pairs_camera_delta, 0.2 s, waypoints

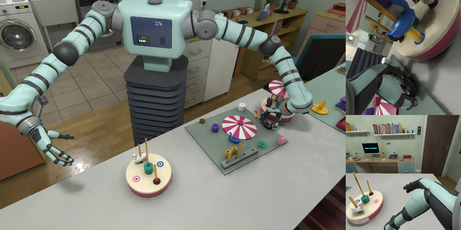R -324 106 647, 66 40 64, 30 64 -71, 81, tips 13 -10 103, 18 89 104, 3 90 105. L 469 48 1011, -21 86 46, 43 50 -75, 53, tips 13 -7 104, 20 -74 106, 6 -71 106. Base. Camera 711, 2 -76 -65

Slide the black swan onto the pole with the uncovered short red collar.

R: position x=+0 y=+0 z=+0 thumb thumb_x=+0 thumb_y=+0 thumb_z=+0 index index_x=+0 index_y=+0 index_z=+0 middle middle_x=+0 middle_y=+0 middle_z=+0 | L: position x=+0 y=+1 z=+0 rotation rx=-0.1 ry=+0.0 rz=-0.1 grip=-8 thumb thumb_x=+0 thumb_y=-5 thumb_z=+0 index index_x=+0 index_y=+4 index_z=+0 middle middle_x=+0 middle_y=+5 middle_z=+0 | base forward=+0 left=+0 turn_left=+0.0
